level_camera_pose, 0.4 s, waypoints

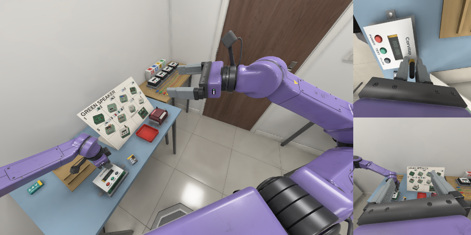R 2 184 313, -93 21 30, 27 -14 95, 94. L -360 624 232, 0 100 0, -69 0 72, 22. Base. Head -19 48. Camera 696, 0 74 67, 100 0 0
R501546328407521530527486595094 L410656308500600500431500572022 B500500500 E500500

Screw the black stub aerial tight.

L410656308500600500423500563017
